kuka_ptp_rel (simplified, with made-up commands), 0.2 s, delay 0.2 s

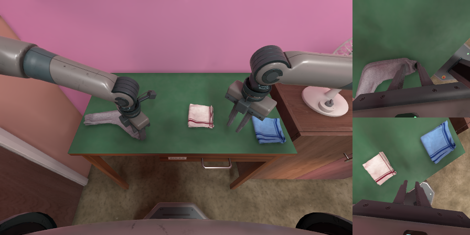R joints 82 50 -87 134 85 -91 129, 440 -214 219, 0 0 -100, -71 -70 0, 27. L joints 94 34 -119 126 74 -69 50, 464 157 119, 4 4 -100, -70 -71 -5, 40. Torso joints 690. Base. Head 0 54. Camera 127 -1 710, 58 0 -81, 0 -100 0

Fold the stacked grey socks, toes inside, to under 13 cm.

R: PTP_REL {A1 0.03, A2 -0.02, A3 0.01, A4 -0.02, A5 0.05, A6 -0.02, A7 0.00}
L: PTP_REL {A1 0.15, A2 0.74, A3 -0.05, A4 -0.33, A5 0.11, A6 0.53, A7 -1.31}
L: GRIP(19.5)
